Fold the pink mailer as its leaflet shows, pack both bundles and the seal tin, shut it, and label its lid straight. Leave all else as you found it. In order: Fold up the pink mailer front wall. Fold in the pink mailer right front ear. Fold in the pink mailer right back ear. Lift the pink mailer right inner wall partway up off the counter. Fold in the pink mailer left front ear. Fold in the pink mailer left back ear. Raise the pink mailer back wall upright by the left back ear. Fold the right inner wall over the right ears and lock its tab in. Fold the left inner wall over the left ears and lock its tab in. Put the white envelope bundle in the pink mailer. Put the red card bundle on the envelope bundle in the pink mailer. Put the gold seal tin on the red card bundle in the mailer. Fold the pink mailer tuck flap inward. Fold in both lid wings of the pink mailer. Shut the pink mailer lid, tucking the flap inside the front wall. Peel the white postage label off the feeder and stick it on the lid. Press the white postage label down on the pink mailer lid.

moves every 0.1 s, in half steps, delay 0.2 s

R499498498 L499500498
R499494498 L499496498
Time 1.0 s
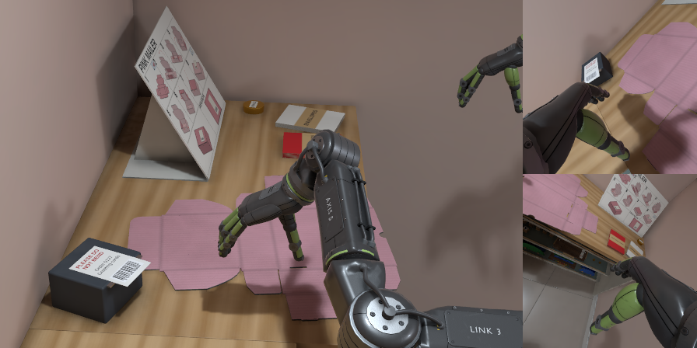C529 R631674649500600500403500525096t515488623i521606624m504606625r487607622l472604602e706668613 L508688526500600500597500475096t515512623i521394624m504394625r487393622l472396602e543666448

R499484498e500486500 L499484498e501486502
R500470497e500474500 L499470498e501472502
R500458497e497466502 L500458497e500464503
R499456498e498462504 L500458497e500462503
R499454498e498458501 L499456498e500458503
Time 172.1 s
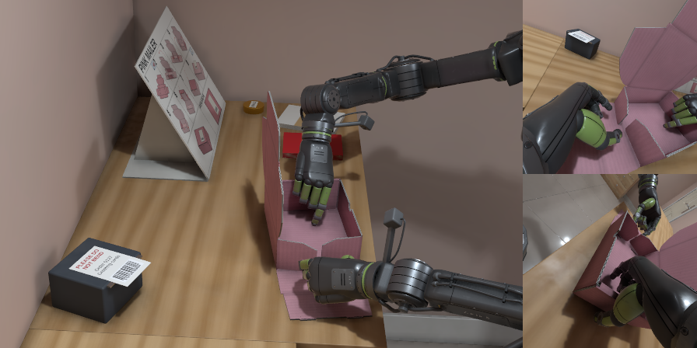C529 R535716605485599502505503400047t515504624i514588625m506544575r490540566l479539559e589673680 L535708544493550586600500508025t515481624i515426626m507457574r490460566l479461559e629675469

L499498517
R502520501i501503500 L497498537
L495498545500498500500e475490508
L496500543e475490508
L496498541
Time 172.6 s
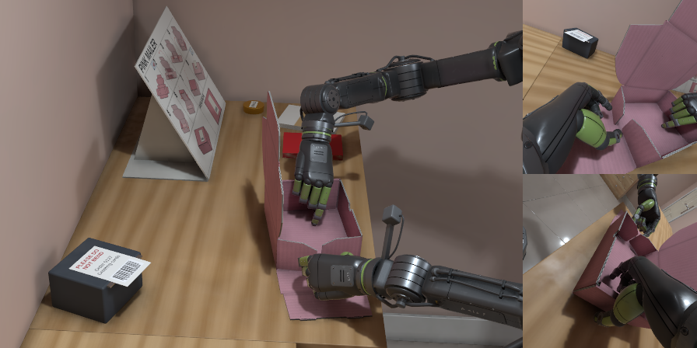C529 R534716604485599502505502400047t515504624i515588626m506544575r490540566l479539559e590673680 L535708548493550586600500508025t515481624i515426626m507457574r490460566l479461559e627674470

Ri501504500 L496500541
L496500541
L498500542500498500500
Ri501505499 L498500534
L497500526
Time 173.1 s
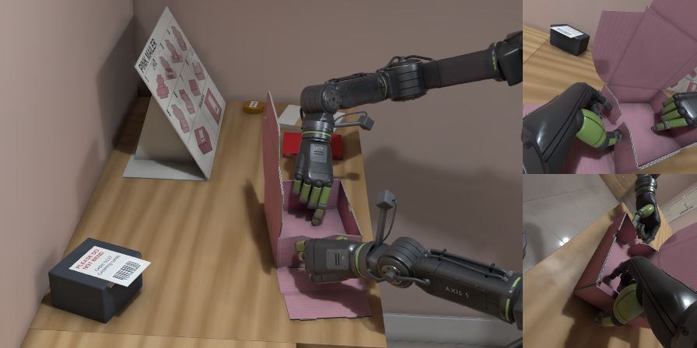C529 R534716604485599501505502400047t515504624i515588626m506544575r490540566l479539559e590674680 L534708559492550586600500509025t515481624i515426626m507457574r490460566l479461559e622676474

L498500515t501499501
Ri501505500
L500498500
hold
Ri501505501 Lt500501500
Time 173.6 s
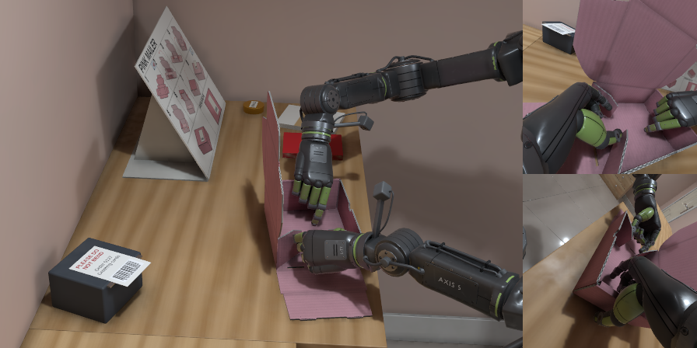C529 R534716605485599501505502400047t515504624i515589625m506544575r490540566l479539559e590674680 L533708565491550586599500510024t515480625i515426626m507457574r490460566l479461559e620680477

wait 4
L499500498
Ri500506499
hold
hold
hold
Ri501506500 L501500483t500505500i500495500
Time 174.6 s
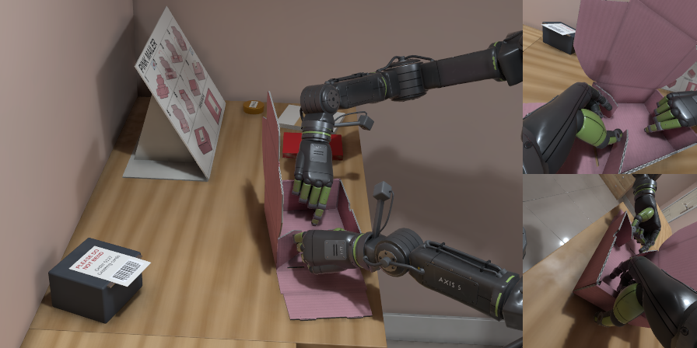C529 R534716605485599501505502400047t515504624i515589625m506544575r490540566l479539559e590674680 L533708565491550586599500510024t515481625i515426626m507457574r490460566l479461559e620680477

L502500466
L504498457
L506496452
L505478442497504503500
L505462436494510508500
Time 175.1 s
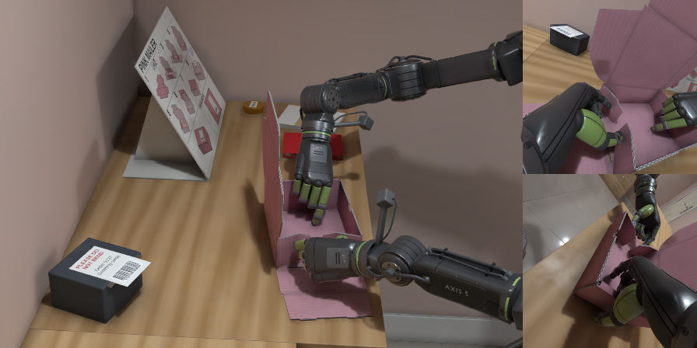C529 R534716605485599501505502400047t515504624i515589625m506544575r490540566l479539559e590674680 L534708558491550586599500510031t515485625i515421626m507457574r490460566l479461559e622676474

L505466448490518514500
L505480467484524517500
L504490478483526520500
L500492481484526522500
Ri500507500 L501494483484524522500
